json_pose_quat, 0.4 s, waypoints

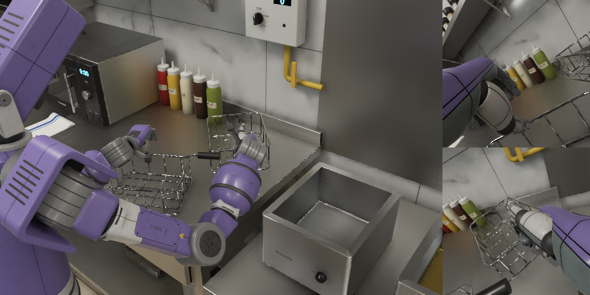R 596 -97 1078, 3 83 -56, 99 -8 -7, 0, tips 65 95 79, 22 49 78, 4 49 63, -12 42 47. L 490 156 1048, 52 25 -81, -71 -40 -58, 42, tips 15 -19 124, 21 -75 125, 4 -75 125, -12 -76 122. Camera -275 -846 1809, 63 57 -53, 65 -76 -5
{"right": {"position": [0.596, -0.097, 1.078], "rotation": [0.339, -0.661, -0.587, -0.322], "gripper": 0.000, "thumb": [0.065, 0.095, 0.079], "index": [0.022, 0.049, 0.078], "middle": [0.004, 0.049, 0.063], "ring": [-0.012, 0.042, 0.047]}, "left": {"position": [0.490, 0.156, 1.048], "rotation": [0.254, -0.820, 0.485, -0.168], "gripper": 0.042, "thumb": [0.015, -0.019, 0.124], "index": [0.021, -0.075, 0.125], "middle": [0.004, -0.075, 0.125], "ring": [-0.012, -0.076, 0.122]}}

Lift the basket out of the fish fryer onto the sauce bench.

{"right": {"position": [0.597, -0.093, 1.036], "rotation": [0.339, -0.654, -0.592, -0.327], "thumb": [0.064, 0.096, 0.079], "index": [0.022, 0.049, 0.074], "middle": [0.005, 0.050, 0.060], "ring": [-0.012, 0.044, 0.046]}, "left": {"position": [0.489, 0.155, 1.043], "rotation": [0.258, -0.820, 0.488, -0.153], "thumb": [0.015, -0.018, 0.124], "index": [0.021, -0.075, 0.126], "ring": [-0.012, -0.077, 0.122]}}
